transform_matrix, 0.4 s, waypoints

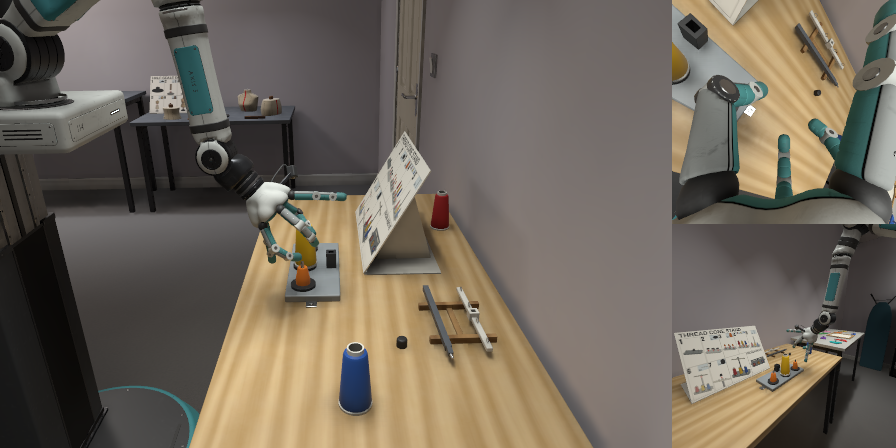R 616 -113 158, 68 -8 -72, -14 -99 -2, 69, tips 0 -43 147, 112 -36 130, 24 34 147, -24 34 147, -110 -36 132. Base. Camera 655 -1058 589, 2 92 -39, 100 -3 -2
matrix: 0.715 -0.144 0.684 0.616 -0.119 -0.989 -0.084 -0.113 0.689 -0.021 -0.725 0.158; gripper: 0.069; thumb: 0.000 -0.043 0.147; index: 0.112 -0.036 0.130; middle: 0.024 0.034 0.147; ring: -0.024 0.034 0.147; little: -0.110 -0.036 0.132
base: 0.000 0.000 0.000

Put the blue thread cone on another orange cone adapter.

matrix: 0.658 -0.317 0.683 0.642 -0.237 -0.948 -0.212 -0.256 0.715 -0.023 -0.699 0.145; gripper: 0.070; thumb: 0.000 -0.044 0.147; index: 0.113 -0.037 0.129; middle: 0.025 0.035 0.147; ring: -0.025 0.034 0.147; little: -0.113 -0.037 0.129
